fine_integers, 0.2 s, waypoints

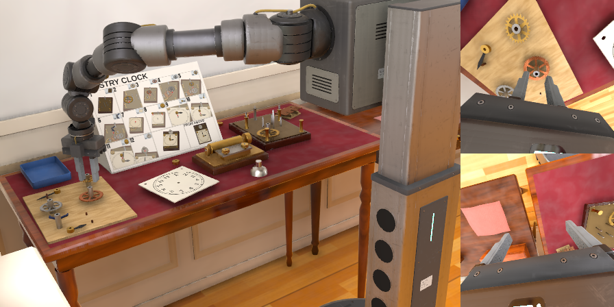R 412 -336 228, 0 0 -100, 0 100 0, 110. L 483 650 80, 0 0 -100, -77 -64 0, 33. Base. Camera -939 1070 738, 78 -49 -39, -55 -83 -5
41202,-33579,22770,-4,-31407,9,11000,48341,65002,8015,-28429,13293,31,3291,0,0,0

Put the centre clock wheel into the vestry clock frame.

41209,-33597,22762,-4,-31408,8,11000,48361,65059,7244,-28427,13288,31,3291,5,0,3
